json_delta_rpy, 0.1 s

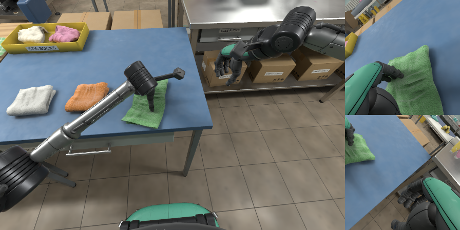R 512 -208 921, 0 0 -100, 94 35 0, 32, tips 15 23 124, 21 70 125, 4 70 125, -13 70 121, -28 72 109. L 532 47 819, 2 -1 -100, -98 -21 -2, 95, tips 16 8 123, 21 -98 126, 4 -107 125, -13 -107 122, -28 -104 102. Base. Head -5 47. Camera 140 -7 1265, 57 -5 -82, -8 -100 1

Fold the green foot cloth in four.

{"left": {"position": {"x": -7.3, "y": 1.2, "z": 0.1}, "rotation": {"roll": -0.1, "pitch": 0.2, "yaw": 1.4}, "grip": 0.98}}
